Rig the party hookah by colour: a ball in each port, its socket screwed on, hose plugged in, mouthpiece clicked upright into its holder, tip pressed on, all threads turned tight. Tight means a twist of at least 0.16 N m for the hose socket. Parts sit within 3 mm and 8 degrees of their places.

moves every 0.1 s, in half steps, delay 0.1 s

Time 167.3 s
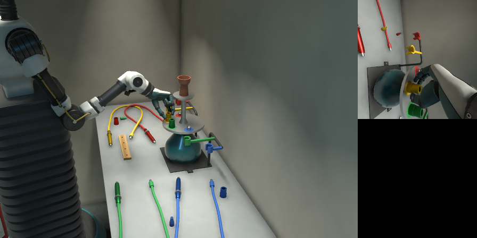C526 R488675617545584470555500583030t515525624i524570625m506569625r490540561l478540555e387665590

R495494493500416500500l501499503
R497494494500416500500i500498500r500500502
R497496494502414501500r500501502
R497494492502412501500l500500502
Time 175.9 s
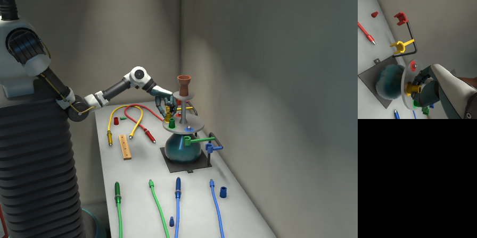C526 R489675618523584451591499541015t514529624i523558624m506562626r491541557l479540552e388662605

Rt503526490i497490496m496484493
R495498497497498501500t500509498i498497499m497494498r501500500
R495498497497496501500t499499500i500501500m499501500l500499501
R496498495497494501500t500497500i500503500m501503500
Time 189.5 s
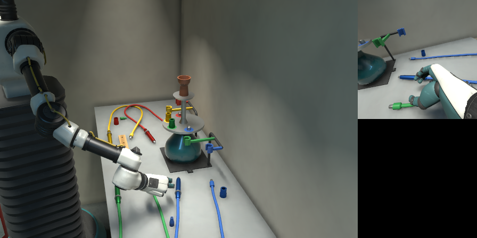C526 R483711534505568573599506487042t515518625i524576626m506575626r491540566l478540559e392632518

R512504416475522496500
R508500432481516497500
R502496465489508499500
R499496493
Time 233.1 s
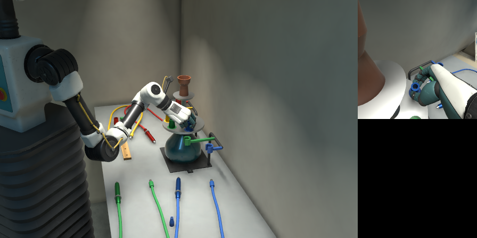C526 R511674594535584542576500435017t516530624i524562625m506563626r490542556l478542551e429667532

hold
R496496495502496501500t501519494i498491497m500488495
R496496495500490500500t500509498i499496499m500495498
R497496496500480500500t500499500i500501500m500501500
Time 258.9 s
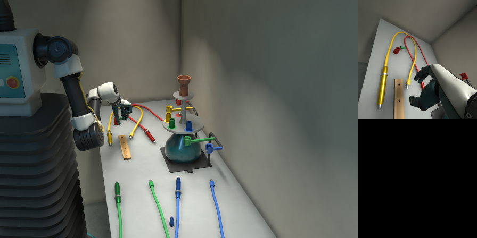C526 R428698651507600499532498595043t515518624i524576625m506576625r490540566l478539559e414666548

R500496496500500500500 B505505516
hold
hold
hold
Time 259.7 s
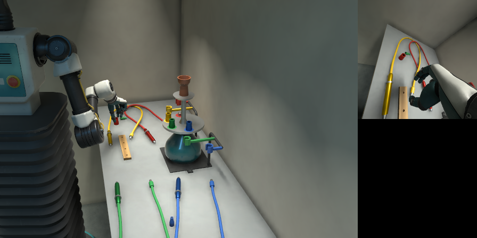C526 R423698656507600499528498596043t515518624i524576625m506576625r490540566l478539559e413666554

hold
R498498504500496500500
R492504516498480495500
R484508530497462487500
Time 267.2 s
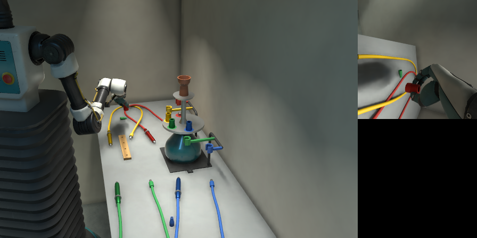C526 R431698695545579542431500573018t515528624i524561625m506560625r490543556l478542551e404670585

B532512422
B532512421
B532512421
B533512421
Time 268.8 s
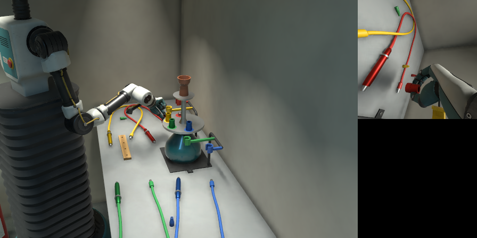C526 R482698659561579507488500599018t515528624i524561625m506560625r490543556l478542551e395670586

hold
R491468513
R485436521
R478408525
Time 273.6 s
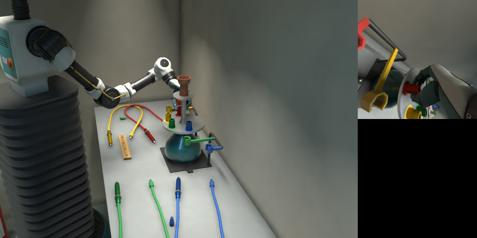C526 R504674631487582443598501480018t513526624i523559624m506559624r490543556l478542551e419654619

R505500496500580500500
R503500495500570500500t504523493
R500498496500548500500
R497498496500522500500
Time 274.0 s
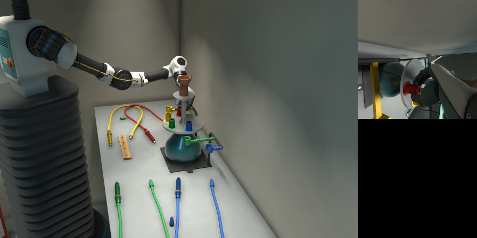C526 R504674631460581458574501432018t513526624i523559624m506559624r490543556l478542551e433636630

hold
hold
R497500501501496498500t503515496i500496499m500493497
R497500501501492498500t500503500i500499500m500498500
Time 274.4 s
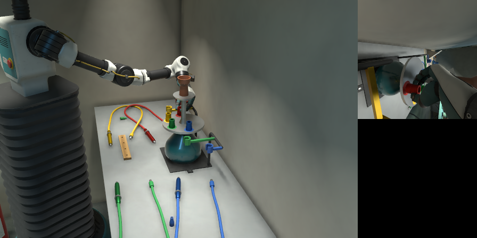C526 R504674631458581460571501429018t514526624i523560624m506559624r490543556l478542551e435632631

R496500503501480498500t500498500i500501500m500501500
R494500503501466498500t500496500i500503500m500503500
R491498504501448498500i500504500m500504500
R488496505503434499500
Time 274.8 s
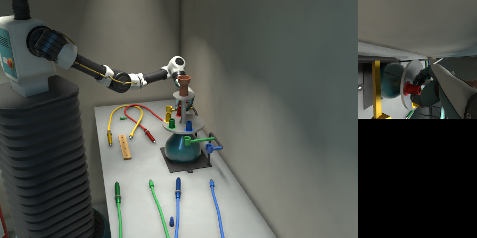C526 R504674631467582453582501443023t514523624i523562625m506561624r490543556l478542551e431639628

R487494504503426499500t500501500m500503500
R486494502503418499500i500502500m500504500r500499502l500500503
R486496502503410499500t501503500i501503500r500498506l501498505
R488496498503404499500m500503501r500498504l500499503
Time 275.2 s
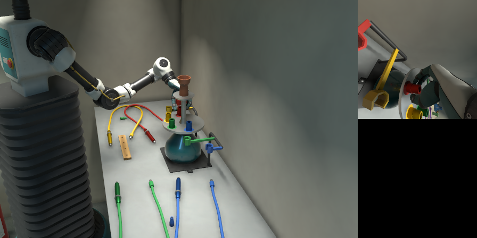C526 R503674632497583444600501496027t514523624i523565625m506565624r490543557l478542552e419655618

R488494496503400499500l500499502
R489494494503400499500i500501501r500500502l501498503
R489494494503400499500
R492496494500406500500l501499503
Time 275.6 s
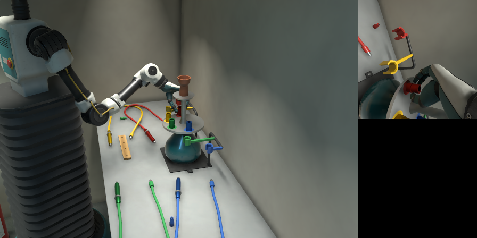C526 R502674631535584458577500563027t514525624i524568625m506568625r490541561l478539557e410664597

R492496494500412500500r500500502
R494496495501418503500r500500502l500500501
R496494495501428503500r500500502l500500501
R497494496502450501500r500500502
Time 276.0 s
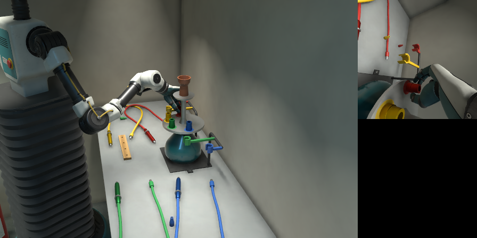C526 R502674631553583485525501597027t515525624i524568626m506568625r490541564l478539559e416657565

R499496497502478501500
Rr500499501
R501498503501500503500r500499501
hold
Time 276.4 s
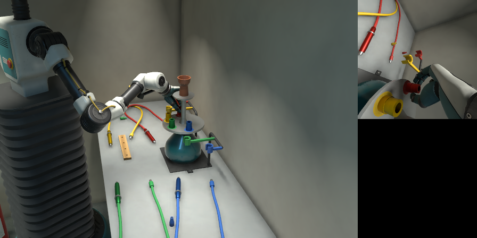C526 R501674631555584495509500600027t515525624i524568626m506568625r490541566l478539559e421647553

hold
hold
hold
R497496501500504500500t500505500i500494500m500495500
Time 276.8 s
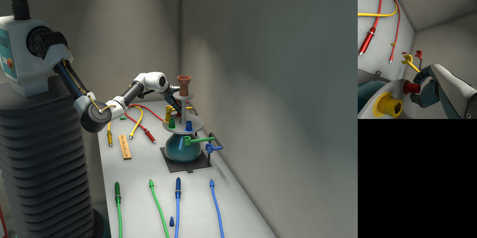C526 R502674631554584495509500600027t515525624i524568626m506568625r490540566l478539559e421647553

R499496502500510500500
R498498504500518500500t500505500i500494500m501495500
R500498504498528499500t501500500i500499499m501495500
R502498505498548499500t501504499i499496499m500498499
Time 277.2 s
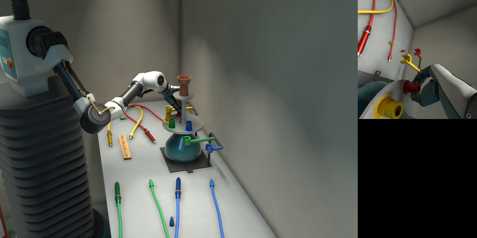C526 R502674631553584490519500598021t514528625i524564626m506564626r490540566l478539559e420650556

R503500506498570499500t502513496i499492497m499494497r500501498l501501498
R503500508498584499500t502521493i498488496m499491495r500500497
R504498509498590499500t503522493i498488496m499490496l501501497
R505498507498596499500t503521493m500491496r500500497
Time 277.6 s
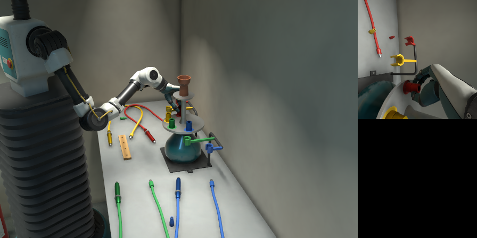C526 R502674631541584465565500576018t514530624i524563625m506562625r490540564l479540558e412663580

R506498505498600499500r500500497l501500498
R507498504498602499500t504521493l500500498
R508498502497602501500r500500497l500500498
R508498502497602501500
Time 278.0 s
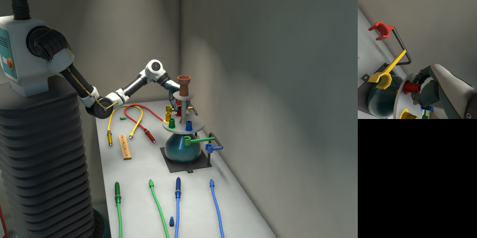C526 R502674631507584447599500515017t514530624i524563625m506562625r490540561l479540555e413661608

R509498500498598499500r500501497l500501498
R508496497498592499500
R506496497498582499500
R505496496500568500500t505521493r500501498l500501498
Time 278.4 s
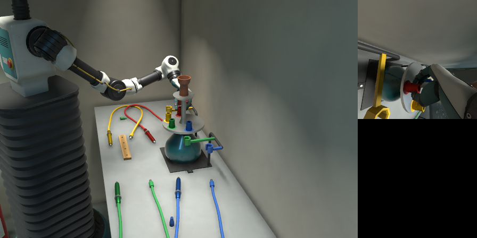C526 R503674631472584453586500448018t513530624i523562625m506562625r490541558l478541553e426646625

R502496496500542500500
hold
hold
Rr499502499
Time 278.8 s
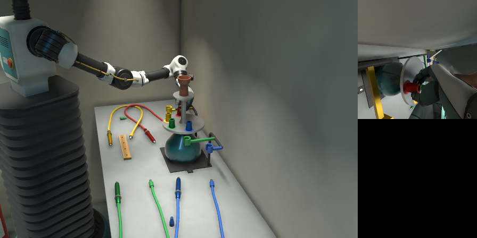C526 R503674631461583461570499429018t514530624i524563625m506562625r490542556l478542551e433635630

Rt503516495i499491497m499493497r500501499
R500498500502496501500t501505499i500497499m500498499r500500499
R500498500502490501500t500499500i500501500m500501500r500499500
R499498502503478499500t500497500i500503500m501503500r500499501
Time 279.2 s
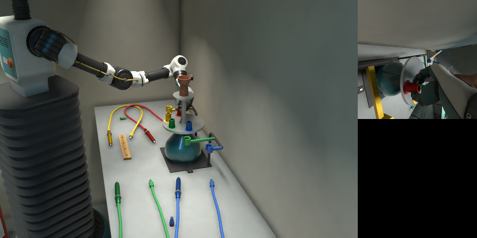C526 R503674631462583461571500430019t514529624i524564625m506563625r490542556l478542551e433635630

R496498503502464501500t500496500i500503500m500503500
R495498502500444500500
R491498500500428500500t500499500
R489498499500416500500m500501500r500500501l500499501
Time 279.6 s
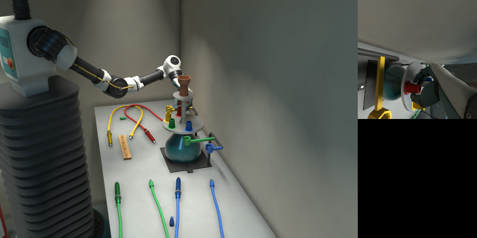C526 R503674632476584451590500456026t514526624i524567625m506566625r490542557l478542551e427644626

R487496500500406500500t501500500i500501500r500499504
R487496500500400500500m500501500l501498505
R488496498500400500500m500501500r500499507l501499504
R491496495500398500500l501498504
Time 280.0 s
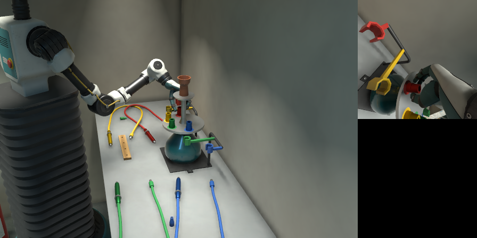C526 R502674632512584447598501522027t515526624i524568625m506567625r490541560l478540554e414660612

R492496494501398498500r500500504l500500504
R492496494503402499500r500500502l500500504
R492496494502410501500
R492496494501416503500r500500501
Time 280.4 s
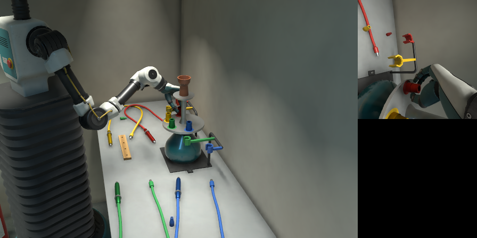C526 R502674631545583468559500581027t515526624i524568625m506568625r490540565l478539559e411664584

R494496495501422503500
R496496495502436501500
R499496497502464501500
R500496500
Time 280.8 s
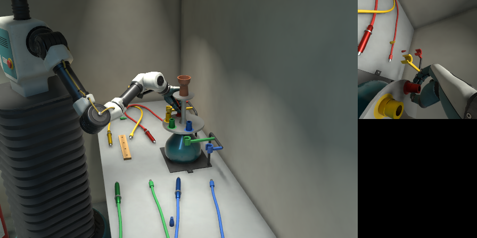C526 R501674631555583493511500599027t515526624i524568625m506568625r490540566l479539560e420650556

hold
hold
hold
hold
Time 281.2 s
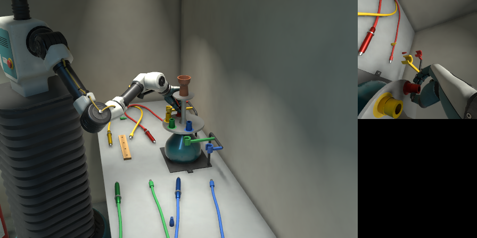C526 R501674631555584495510500600027t515526624i524568625m506568625r490540566l478539560e421647553

R501498498
hold
R500498500
R499496502500498500500
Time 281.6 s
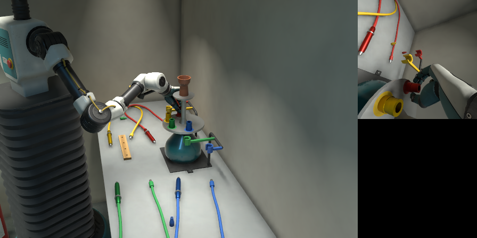C526 R502674631554584495510500599027t515526624i524568625m506568625r490540566l479539560e421647553

R499496502
Rt500501500i500499500m500499500
R499498502500504500500t500504500i500495500m500495500
R499498502500508500500
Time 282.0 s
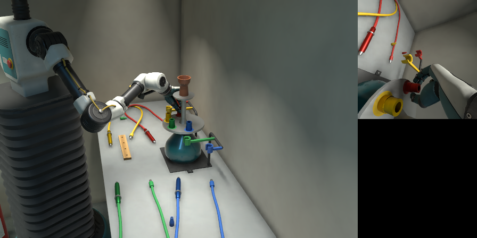C526 R502674631554584495509500600026t515526624i524567625m506567625r490540566l478539560e421647553

R498498504500514500500t500504500i500495500m500495500
R498498504498522499500t500504500i499500500m500495500
R500498504498540499500t501504499i499496499m500498499
R503498506498562499500t502512496i499493497m500494497r500500498l500500498
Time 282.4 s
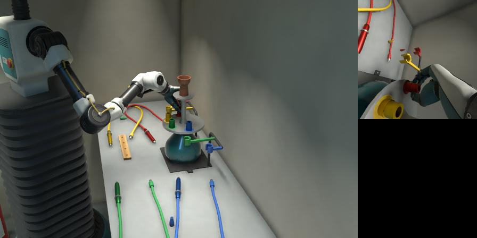C526 R502674631553584488522500597020t514529625i524565626m506563626r490540566l479539560e419651557

R504498509500580500500t503519493i498488496m499491495r500500497l501500497
R504498509500588500500t502520493m499490495
R504498509498592499500i498489497m499492496r500500497l501501497
R505496507497598501500m500493497r500500497
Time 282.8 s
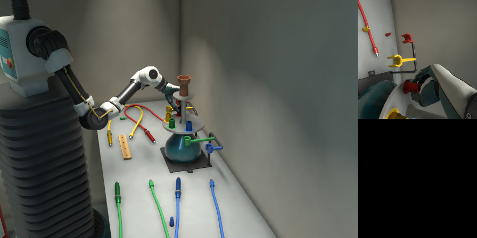C526 R502674631537584462572500570017t514530624i523563625m506561624r490540563l479539557e411664584

R508496506497602501500t504520493l500500498
R509496505496604498500r500500497l500500498
R510496503496604498500
R511496501498598499500r500501497l500501498
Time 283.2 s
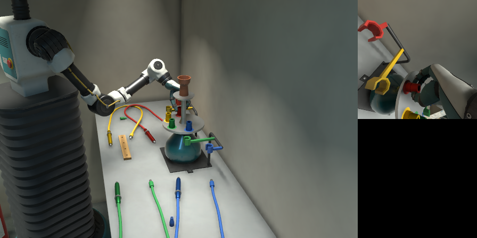C526 R503674631501584446600501503017t514530624i524563625m506561624r490540560l479540554e414660612

R510496498498590499500
R508496497498582499500l500501498
R508496497500576500500t505521493r499501498
R506496497500556500500
